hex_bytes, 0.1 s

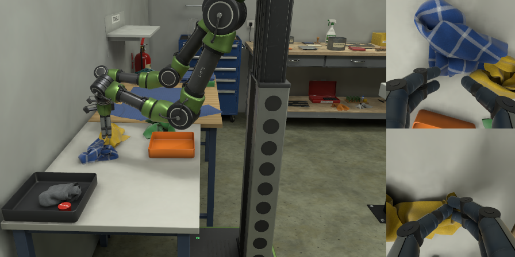R -425 625 1653, 0 100 0, -19 0 98, 0, tips 0 -6 145, 12 4 147, -12 5 147. L -367 582 1409, 0 100 0, -28 0 96, 30, tips 0 24 146, 12 -23 147, -12 -23 147. Base. Camera 686, 0 37 93, 100 -1 0

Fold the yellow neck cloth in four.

7CD85E7F48038008B1FF480080080080080080080080080078A8918108058007D3C2A800800800800800800800800800800800800
